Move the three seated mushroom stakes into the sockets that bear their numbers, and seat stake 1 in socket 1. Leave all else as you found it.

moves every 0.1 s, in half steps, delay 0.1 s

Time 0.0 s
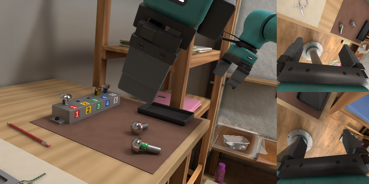C515 R574537442461592505486488598094 L506516320478590537529470591094

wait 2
L500500502500498500500
L499500504502496498500
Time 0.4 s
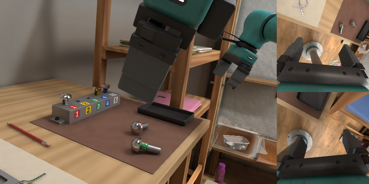C515 R574537442461592505486488598094 L506516320478590537529470591094

L497502505503494497500
L497502507505490495500
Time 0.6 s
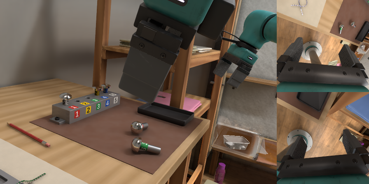C515 R574537442461592505486488598094 L506516320478590537527469591094

L498502511507488494500
L497502513507484492500
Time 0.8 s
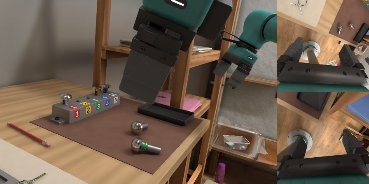C515 R574537442461592505486488598094 L506516321479590538522466591094

L495502515507482492500
L496504517510480490500
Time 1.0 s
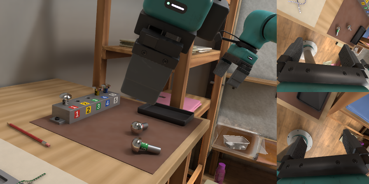C515 R574537442461592505486488598094 L506516323479589539515463592094

L496504519512478489500
L494504522512474487500
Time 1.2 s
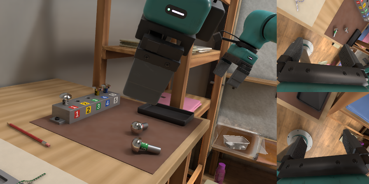C515 R574537442461592505486488598094 L505517325479589541506459591094

L495504526511472485500
L494504528513470485500
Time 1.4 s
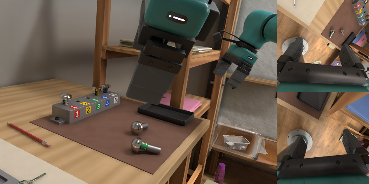C515 R574537442461592505486488598094 L504517327479588543495455589094

L492504528515468483500
L492504528516466480500
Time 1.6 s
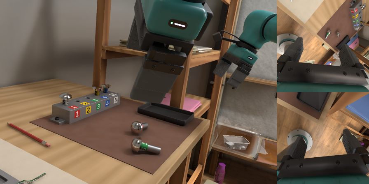C515 R574537442461592505486488598094 L504517330479587545482451586094

L493506532518464478500
L493506534518462478500
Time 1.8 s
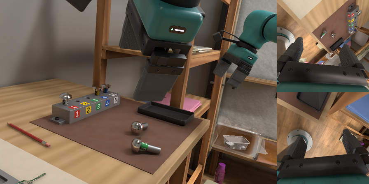C515 R574537442461592505486488598094 L503518333480586547471449581094

L491506535517460476500
L491506537517458474500
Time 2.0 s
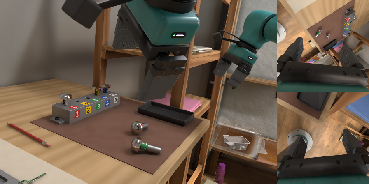C515 R574537442461592505486488598094 L502519337480584551451447569094

L492506539519458473500
L492506541520458471500
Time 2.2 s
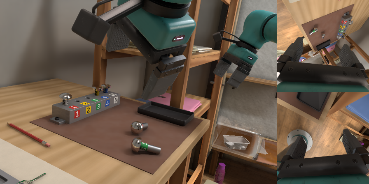C515 R574537442461592505486488598094 L501519340480583552439448560094

L490506541520456469500
L491506543522452467500
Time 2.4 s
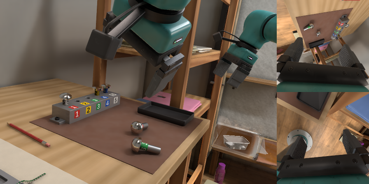C515 R574537442461592505486488598094 L500520346481580556422453541094

L491506545521452465500
L491506545523452464500
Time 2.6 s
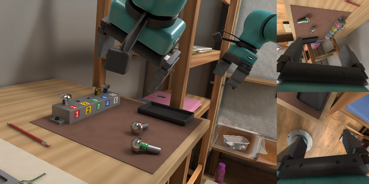C515 R574537442461592505486488598094 L499521351480578559410461521094

L491508545523452462500
L491508545522452460500
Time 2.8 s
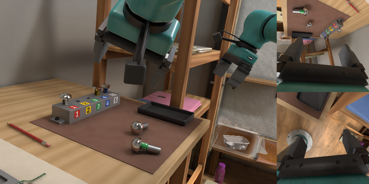C515 R574537442461592505486488598094 L498522356480576562404473501094

L494508546522452460500
L492506547524452458500
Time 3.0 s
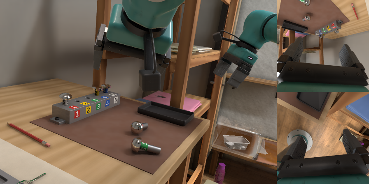C515 R574537442461592505486488598094 L497523361480574564402489482094

L492508547523452456500
L492508547523452456500
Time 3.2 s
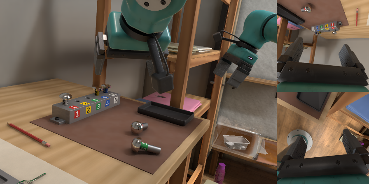C515 R574537442461592505486488598094 L496523366479571567407507464094

L494508548523452454500
L494508548523454454500
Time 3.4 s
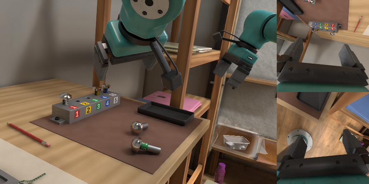C515 R574537442461592505486488598094 L495524371478569569418526449094

L495508546523454454500
L494508546524454452500
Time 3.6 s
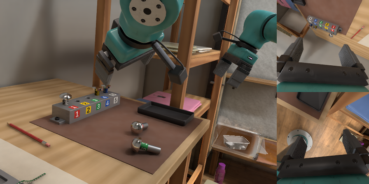C515 R574537442461592505486488598094 L495525376478566571434544439094

L493510544524456452500
L495510544523456452500
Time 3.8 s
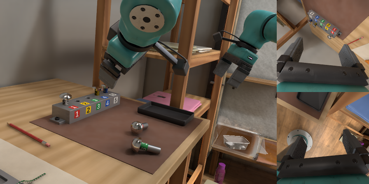C515 R574537442461592505486488598094 L494526381477564574454560434094

L495508546523456452500
L495508544523458454500
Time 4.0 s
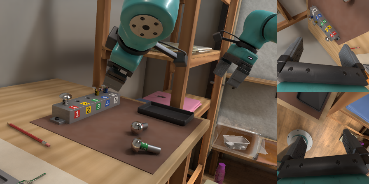C515 R574537442461592505486488598094 L494527386476562575478572434094

L497510542523460452500
L497510542523462452500
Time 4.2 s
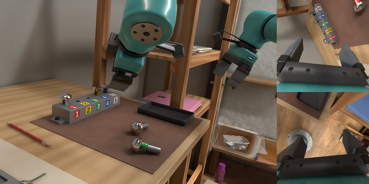C515 R574537442461592505486488598094 L493528391475559576502579439094

L497510542523462454500
L498510539521464455500
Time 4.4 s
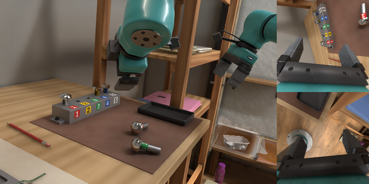C515 R574537442461592505486488598094 L493529394475558577519582445094

L498508537521466457500
L498510537521466457500
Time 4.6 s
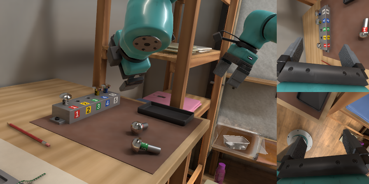C515 R574537442461592505486488598094 L492531400473556579545579459094

L499508533519468457500
L499510533520470459500
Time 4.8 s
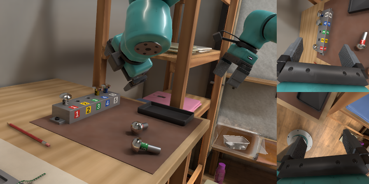C515 R574537442461592505486488598094 L492532404472554580562573472094

L501508533518470461500
L500510531516472462500
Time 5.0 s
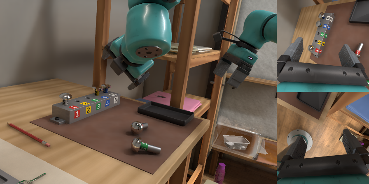C515 R574537442461592505486488598094 L492533407471552580575564486094

L500508529517474464500
L500510527517476466500
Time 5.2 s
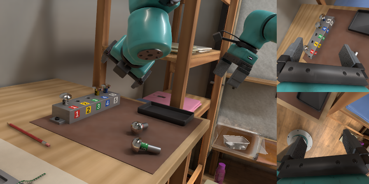C515 R574537442461592505486488598094 L492534410470551580585553498094

L501508524516478468500
L499506523514480470500
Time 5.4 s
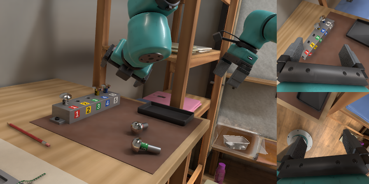C515 R574537442461592505486488598094 L492535413469550581591541509094

L501506522513482473500
L500508520511482475500
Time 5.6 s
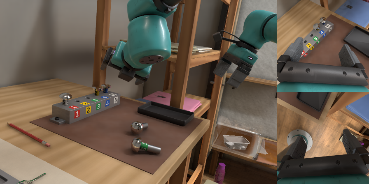C515 R574537442461592505486488598094 L492535416469549581594530517094

L499506516511484477500
L501504514510486479500
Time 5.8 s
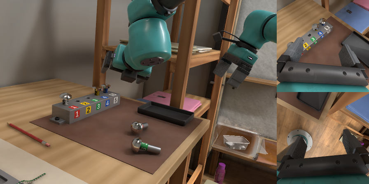C515 R574537442461592505486488598094 L492536418468549581595521525094

L501504512508488482500
L503504512507490484500
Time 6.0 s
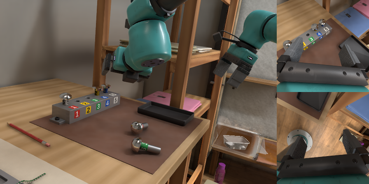C515 R574537442461592505486488598094 L492537420467548581594512530094

L500504510505490487500
L500502508506492489500
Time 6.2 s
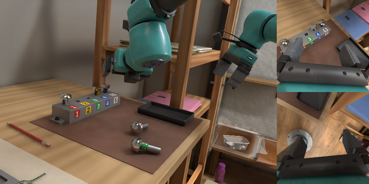C515 R574537442461592505486488598094 L493537421467548581594506534094

L499502506505494493500
L499502504503496495500
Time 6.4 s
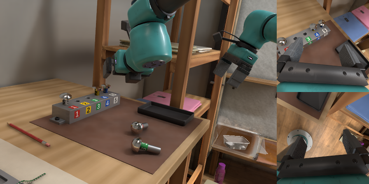C515 R574537442461592505486488598094 L493537421467548581593503536094

hold
L500500500
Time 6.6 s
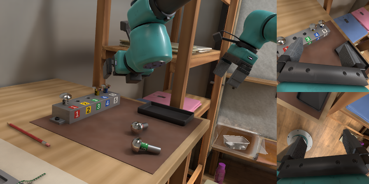C515 R574537442461592505486488598094 L493538422466547581592500538094

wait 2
L490502510498504498460
L477506525493506497460
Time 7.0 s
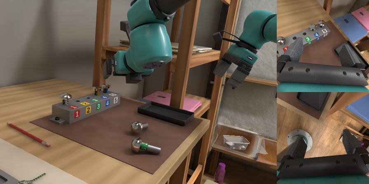C515 R574537442461592505486488598094 L493538422466547581592500538094

L463514547491506498460
L450518564491506498463
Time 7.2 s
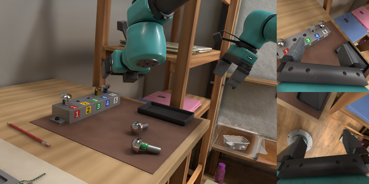C515 R574537442461592505486488598094 L490538424469549581593500536082

L440522574493504497500
L437524577493504497500
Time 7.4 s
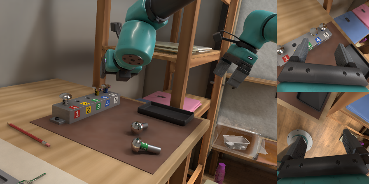C515 R574537442461592505486488598094 L487540429471551581594500534069

L443526569494504499500
L452528561494504499500
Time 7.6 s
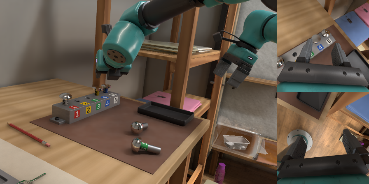C515 R574537442461592505486488598094 L480542437473554580595500532051

L466528542494504499500
L481526525496504499500
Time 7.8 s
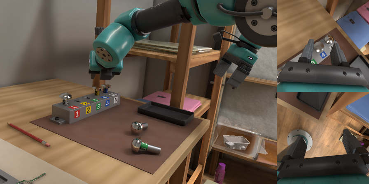C515 R574537442461592505486488598094 L473545446476557579595500530045

L490514510498502500500
hold
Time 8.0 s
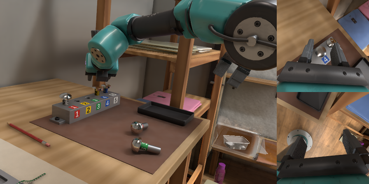C515 R574537442461592505486488598094 L471548448477558578596500528045

L500500500500500500500
L500500500
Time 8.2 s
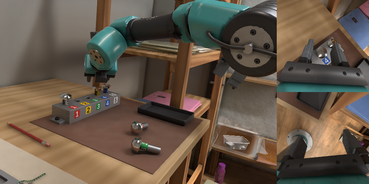C515 R574537442461592505486488598094 L470549449478559578596500528045

hold
L500502500
L500514502
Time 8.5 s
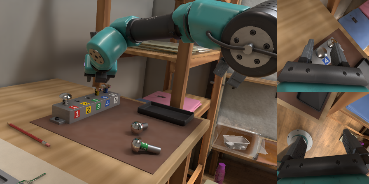C515 R574537442461592505486488598094 L470549449478559578596500528045

L501530504
L501536504
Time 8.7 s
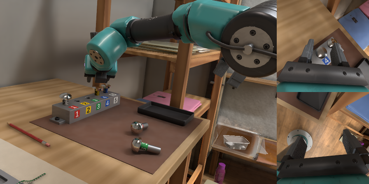C515 R574537442461592505486488598094 L470550449478559578596500528045

L500530502
L500520502
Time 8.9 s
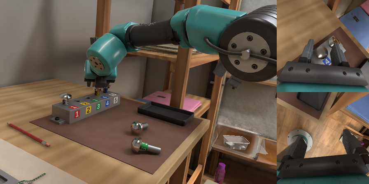C515 R574537442461592505486488598094 L470554449478559578596500528045

hold
L500500500
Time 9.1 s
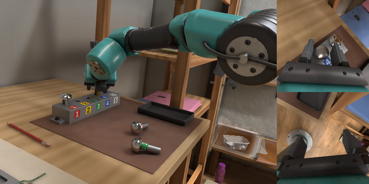C515 R574537442461592505486488598094 L470557450478559578596500528045

L500500500500500500460
L500500500500500500460
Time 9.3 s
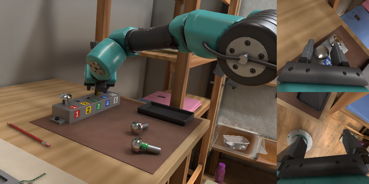C515 R574537442461592505486488598094 L470557450478559578596500528045

L500500500500500500460
L500500500500500500464
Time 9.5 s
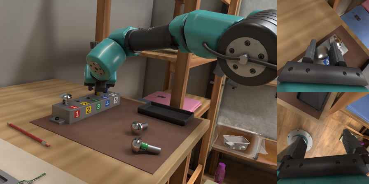C515 R574537442461592505486488598094 L470557450478559578596500528035

L500498500
L500486500
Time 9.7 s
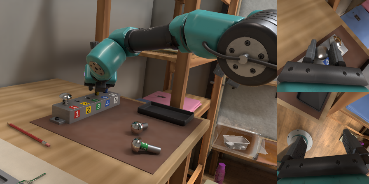C515 R574537442461592505486488598094 L470557450478559578596500528034

L500468500
L500452498
